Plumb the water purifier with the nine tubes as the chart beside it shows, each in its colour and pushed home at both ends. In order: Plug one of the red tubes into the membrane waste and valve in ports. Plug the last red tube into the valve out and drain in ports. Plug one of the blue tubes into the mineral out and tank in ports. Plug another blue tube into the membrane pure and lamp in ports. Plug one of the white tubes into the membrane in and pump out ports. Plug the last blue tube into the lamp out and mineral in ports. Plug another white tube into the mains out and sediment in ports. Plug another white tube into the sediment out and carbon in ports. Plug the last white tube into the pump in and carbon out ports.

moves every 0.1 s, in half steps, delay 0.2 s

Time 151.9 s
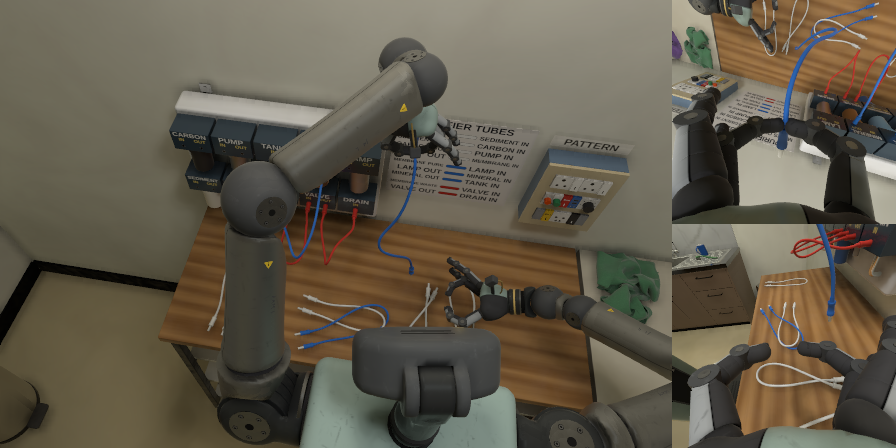C556 R572784383407533517519503598027t500477628i523602629m500522630r477602630e672719309 L542683414524597510403523506000t500511629i523423646m500493631r477424646e477637347

R494498499500502500500 L494498499500496500500
hold
R498498498500500500500
hold
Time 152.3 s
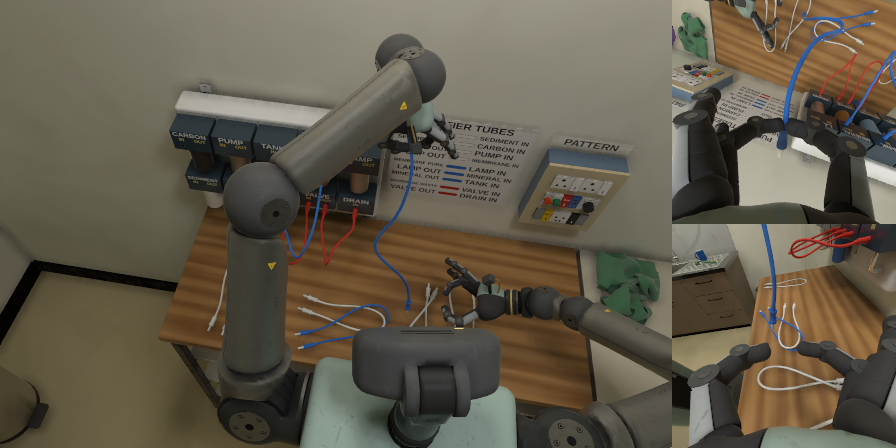C556 R571784383407533518521506598027t500477628i523602629m500522630r477602630e671719310 L541683415523597511403523499000t500511629i523423646m500493631r477424646e478636347

hold
hold
hold
hold
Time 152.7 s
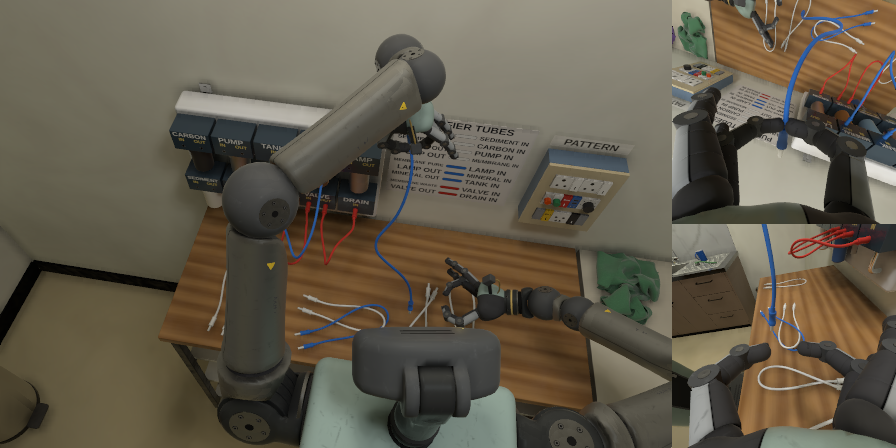C556 R571784383407533518521506598027t500477628i523602629m500522630r477602630e671719310 L541683415523597511403523499000t500511629i523423646m500493631r477424646e478636347

L497500495
hold
hold
hold
